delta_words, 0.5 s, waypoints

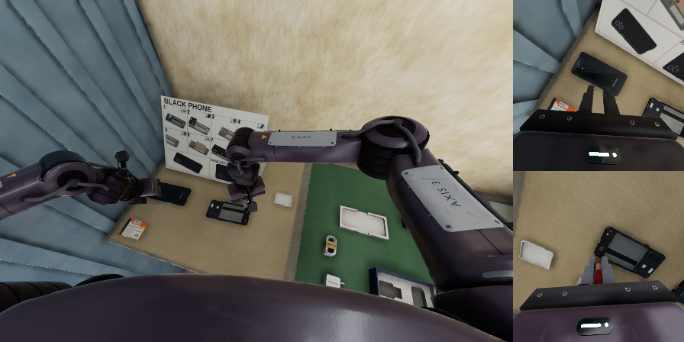R -31 602 292, 0 100 -1, -95 0 -33, 10. L -347 539 306, -8 89 44, 99 0 17, 17. Base. Head 5 54. Camera 1510, 0 81 58, 100 0 0

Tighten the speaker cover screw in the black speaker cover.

R right 1 up 1 near 1 ccw 60 close 10 L near 1 B500500500 E501500
